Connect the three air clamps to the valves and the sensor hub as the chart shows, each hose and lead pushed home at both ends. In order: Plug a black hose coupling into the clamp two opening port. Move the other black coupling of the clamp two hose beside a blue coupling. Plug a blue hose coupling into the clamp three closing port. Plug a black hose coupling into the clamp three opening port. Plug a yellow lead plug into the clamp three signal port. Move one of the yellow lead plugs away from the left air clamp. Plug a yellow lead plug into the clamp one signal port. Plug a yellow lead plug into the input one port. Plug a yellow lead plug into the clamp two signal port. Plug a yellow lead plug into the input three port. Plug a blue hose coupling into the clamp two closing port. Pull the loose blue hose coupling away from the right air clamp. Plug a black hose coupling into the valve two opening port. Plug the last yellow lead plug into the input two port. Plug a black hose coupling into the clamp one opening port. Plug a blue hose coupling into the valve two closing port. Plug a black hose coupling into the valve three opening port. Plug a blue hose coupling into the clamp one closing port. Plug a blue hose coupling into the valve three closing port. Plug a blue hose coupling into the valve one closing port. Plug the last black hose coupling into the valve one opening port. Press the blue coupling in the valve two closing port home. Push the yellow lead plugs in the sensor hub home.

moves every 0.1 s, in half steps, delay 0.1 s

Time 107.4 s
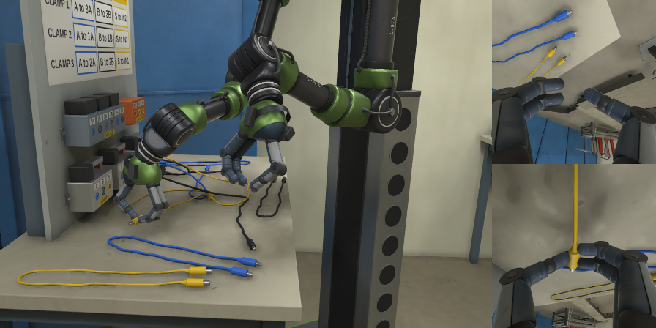C514 R439591482494598481595500469008t500487628i512512629m488511630e501517561 L499554430472594478567503426026t500522630i512479631m488479631e571528501

hold
R509498501500496500500
R520498501500492500500
R536498500500482500500
R551498500500474500500
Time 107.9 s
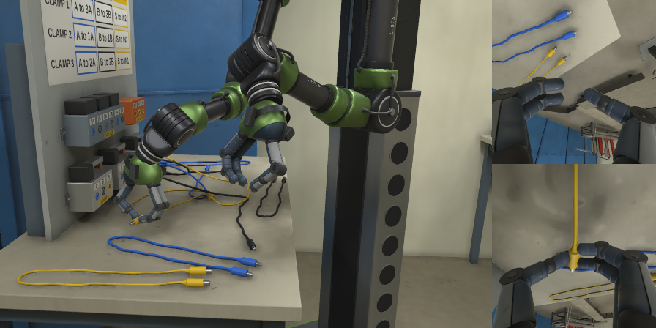C514 R441591482494598481596500472008t500487628i512512629m488511630e502518562 L499554430472594478567503426026t500522630i512479631m488479631e571528501

R568498499500464500500
R580496498500458500500
R587498498498456501500
R589498498498456501500
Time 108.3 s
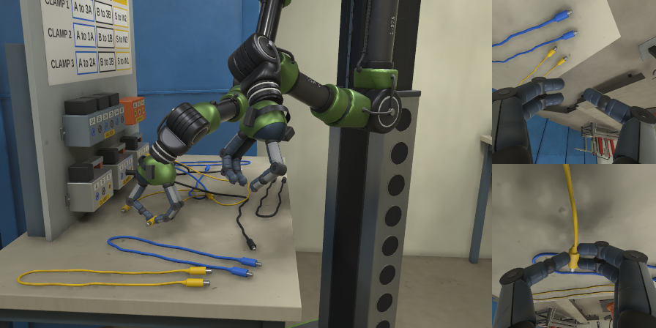C514 R452591481498598481600500491008t500487628i512512629m488511630e508522569 L499554430472594478567503426026t500522630i512479631m488479631e571528501

R583504500500458500500
R578508499499462498500
R566518499499472498500
R555526499499480498500
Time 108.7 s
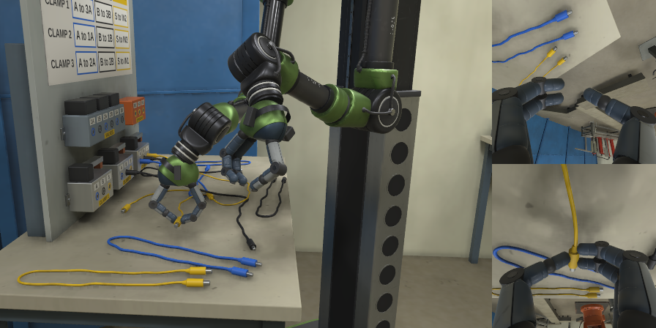C514 R465592481503598481599500514008t500487628i512512629m488511630e513524574 L499554430472594478567503426026t500522630i512479631m488479631e571528501

R538530499
R526530501
R513522502
R507516502
